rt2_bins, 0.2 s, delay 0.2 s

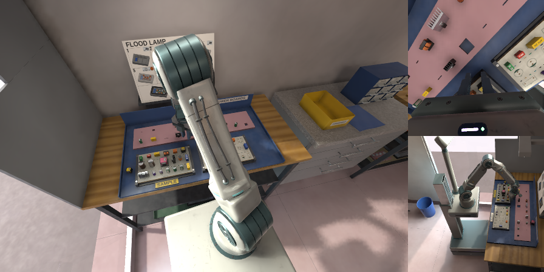R 523 52 886, -1 0 -100, -72 -69 1, 23. Base. Head -18 51. Camera -4 126 1531, 60 -19 -78, -31 -95 0

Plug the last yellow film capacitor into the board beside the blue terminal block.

0 146 168 127 128 129 77 202 128 128 128 128 128
